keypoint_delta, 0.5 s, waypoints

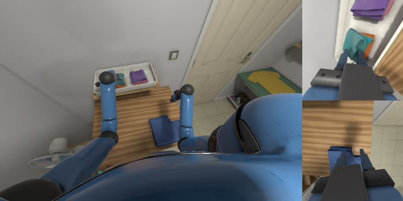R 188 687 456, -14 94 31, 91 0 42, 45. L -266 531 543, -16 69 71, 24 73 -65, 31. Base. Camera 1750, 0 84 55, 100 0 0

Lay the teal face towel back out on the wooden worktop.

R500500500 L467467499557512482514529483 B500500500
